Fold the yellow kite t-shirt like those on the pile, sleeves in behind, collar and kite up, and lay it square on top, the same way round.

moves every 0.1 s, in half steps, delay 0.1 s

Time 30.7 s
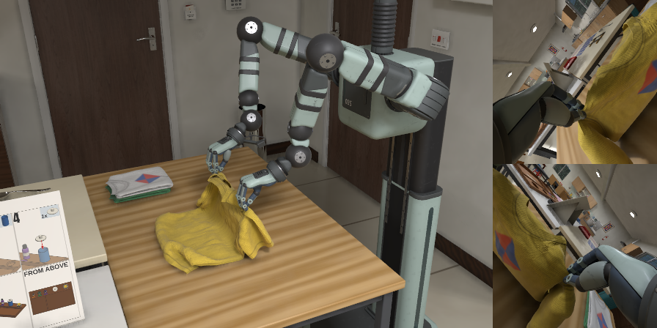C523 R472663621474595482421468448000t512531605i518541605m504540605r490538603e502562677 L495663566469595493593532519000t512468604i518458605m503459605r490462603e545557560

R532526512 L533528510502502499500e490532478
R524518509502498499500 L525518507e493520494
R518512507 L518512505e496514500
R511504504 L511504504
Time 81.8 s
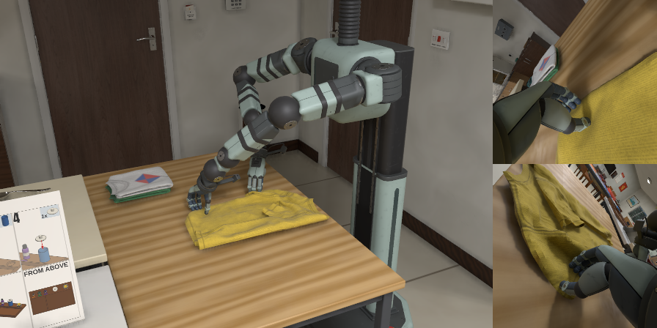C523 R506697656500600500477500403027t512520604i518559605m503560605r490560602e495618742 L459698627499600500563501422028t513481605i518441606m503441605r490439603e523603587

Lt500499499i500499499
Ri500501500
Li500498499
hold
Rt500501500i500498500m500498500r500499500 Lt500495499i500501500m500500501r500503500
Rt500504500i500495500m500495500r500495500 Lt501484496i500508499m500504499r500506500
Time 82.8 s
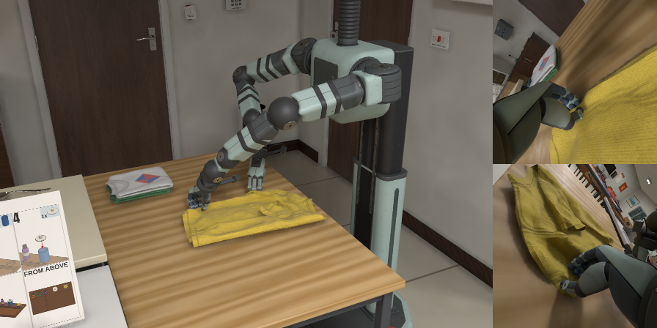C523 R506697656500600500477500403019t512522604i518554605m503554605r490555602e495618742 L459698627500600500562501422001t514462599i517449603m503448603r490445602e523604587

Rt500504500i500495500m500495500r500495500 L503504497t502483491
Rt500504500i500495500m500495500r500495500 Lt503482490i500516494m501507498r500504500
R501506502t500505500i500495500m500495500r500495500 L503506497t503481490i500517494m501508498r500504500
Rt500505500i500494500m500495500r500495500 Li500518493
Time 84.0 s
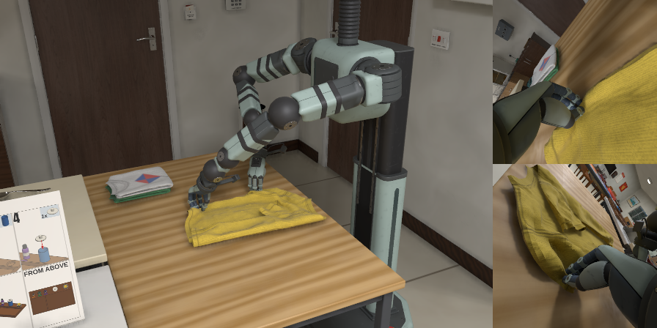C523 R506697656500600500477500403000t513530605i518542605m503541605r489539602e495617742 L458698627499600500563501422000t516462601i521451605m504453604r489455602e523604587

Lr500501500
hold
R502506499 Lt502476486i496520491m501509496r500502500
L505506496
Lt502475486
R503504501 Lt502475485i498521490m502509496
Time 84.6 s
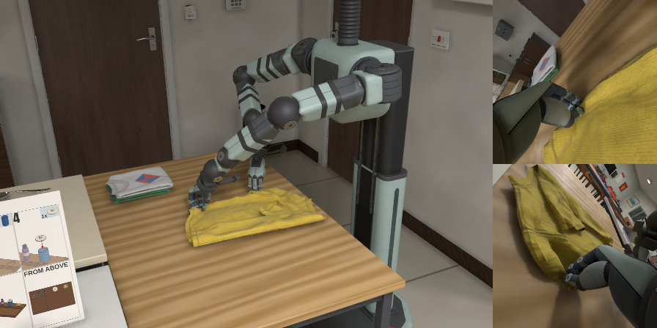C523 R506697656500600500477500403000t513531605i518542605m504541605r489538602e495617742 L459698627499600501562501422000t515462601i519450605m502454604r489457602e523604587

hold
Li498522490m501510496r500501500
Lt503475485m500510495
hold
hold
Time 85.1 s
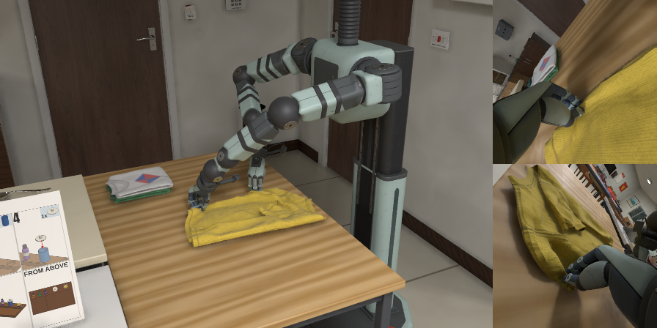C523 R506697656500600500477500403000t513531605i518542605m504541605r489538602e495617742 L458698627499600501562501422000t515462602i518450606m503454605r489458602e523604587

Lt502474484
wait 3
R504496500500500500500 L507502497
R507486501 L507498497
R510472498 L507490495
R514462496 L506482493i497522489
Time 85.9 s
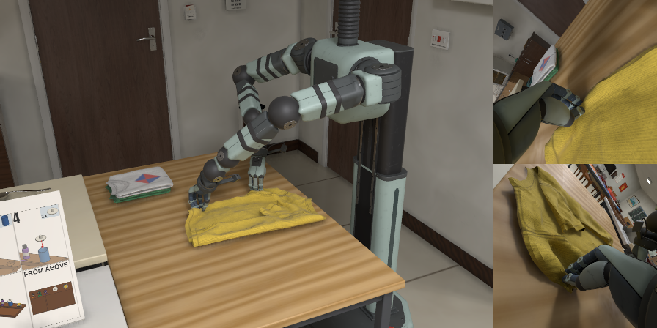C523 R506696656500600500477500403000t513531605i518542605m504541606r489538602e495617743 L459698627500600500562500422000t515462602i519450606m503454605r489458602e523603586

R515456494500500500500 L508478492m501510495r500501500
R517456493 L507476491
R517458488 L506478489i498523489
R520460485 L506478489499500498500
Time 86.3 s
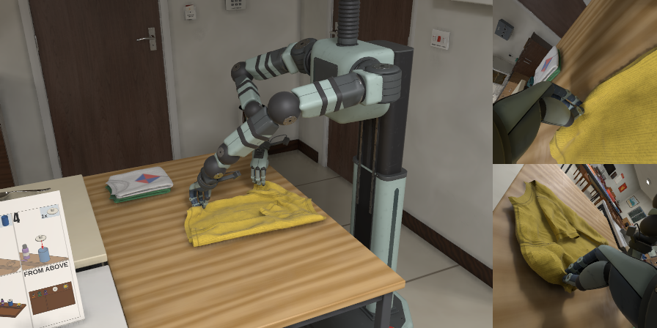C523 R509688655500600500477500403000t513531605i518542605m504541606r489538602e494613743 L460694626500600500563500422000t514461602i518450606m502455604r489459602e523599584

R520462480 L507480486
R521466478 L508482483500500500500
R521468473e478496459 L509484481
R522472471e475496452 L511484480
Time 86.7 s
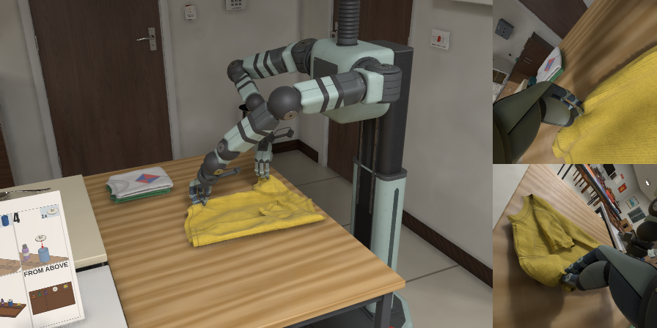C523 R511681652500600500477500403000t513531605i518542605m504541606r489538602e490610738 L460691623501600499563499422000t514461602i518450606m501455604r489459602e523594581

R525476467 L511486480
R524480465 L510488478
R523482462 L510490478
R523484462 L510490478
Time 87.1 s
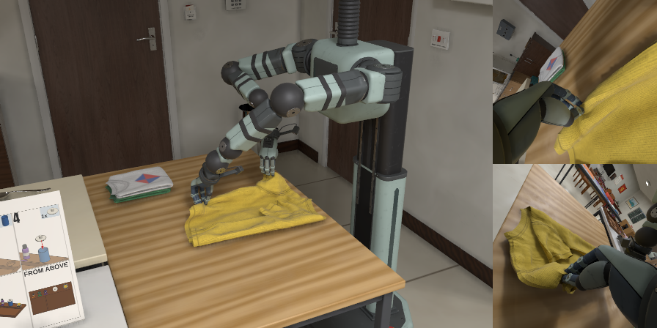C523 R516675645500600500477500403000t513531605i518542605m504541606r489538602e485609726 L462688619501600500563499422000t514461602i518450606m501456604r489459602e524591578

R521490467 L511494480
R518492470 L508494483
R515496478 L506496489
R511496484 L504496494
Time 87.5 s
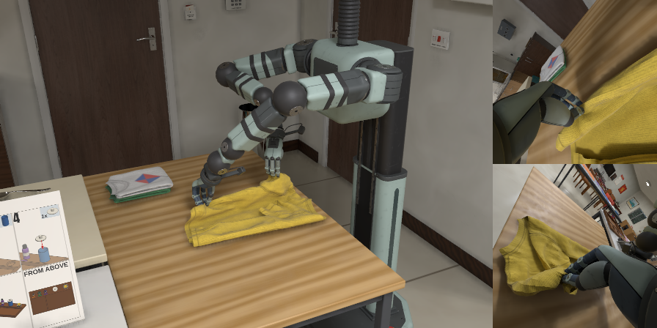C523 R520673638500600500477500403000t513531605i518542605m504541606r489538602e481607712 L463686614501600500563499422000t514461602i518450606m501456604r489459602e526589575

L503498497
hold
hold
hold
hold
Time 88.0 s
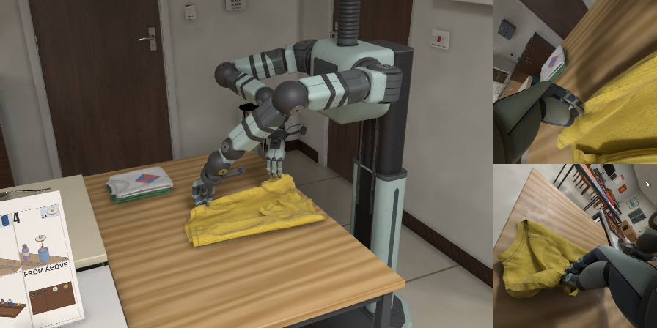C523 R521673636500600500477500403000t513531605i518542605m504541606r489538602e480606708 L464686613501600500563499422000t514461602i518450606m501456604r489459602e526589574

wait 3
R501500506 L501498506
R497500514 L497498512
R493500523e507508545 L493500518
R488502527e509508555 L491502524
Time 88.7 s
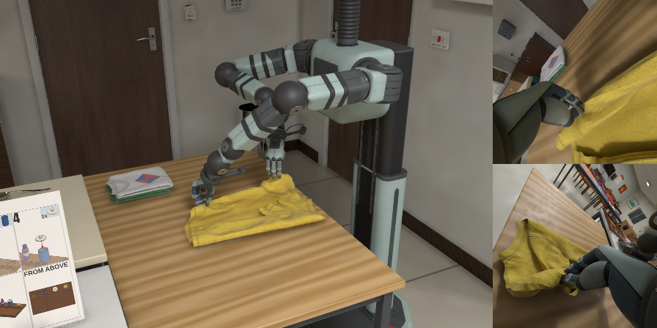C523 R521673637500600500477500403000t513531605i518542605m504541606r489538602e480606710 L463686614501600500563499422000t514461602i518450606m501456604r489459602e526589575

R487504530e512506558 L490502526501500502500
R487504530e515506559 L490502526
R486506528e517508560 L491502524
R485510526e520508557 L490504522
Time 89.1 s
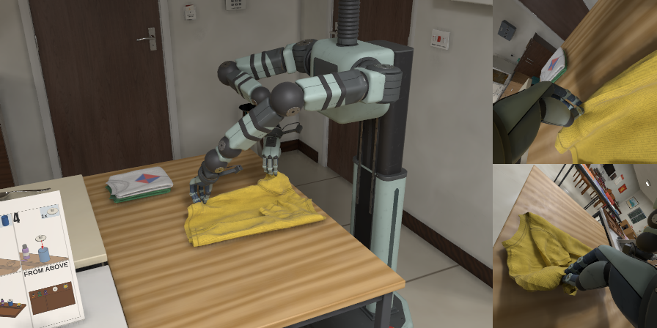C523 R517674643500600500477500403000t513531605i518542605m504541606r489538602e483608722 L461687620500600500562500422000t514461602i518450606m501456604r489459602e524591579

R487516525e521510554 L491506519
R489518524e523510547 L493508518
R491518519e519508540 L496508515
R491516515e517506530 L497506512
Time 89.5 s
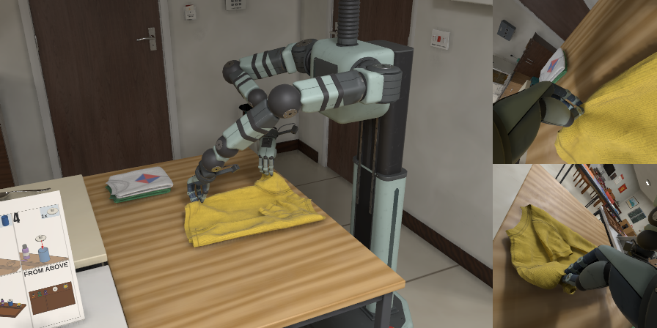C523 R514677649500600500477500403000t513531605i518542605m504541606r489538602e487610733 L458688624500600500563500422000t514461602i518450606m501456604r489459602e523594583

R494512511e512504523 L497502508
R497510508e507502512 L500502504
Re502502506
hold
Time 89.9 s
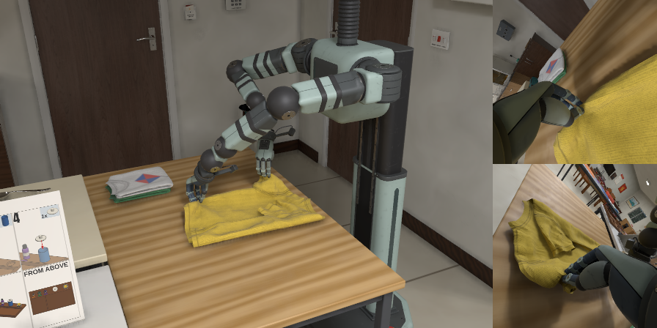C523 R513680651500600500477500403000t513531605i518542605m504541606r489538602e490611738 L457690626500600500562500422000t514461602i518450606m501456604r489459602e522596585

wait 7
Lt503475485
Lt501484491i499516493m502504497r500495501
Lt499504500i499502498m501494500r500487501
Lt498518503i499492500m502487501r500484500
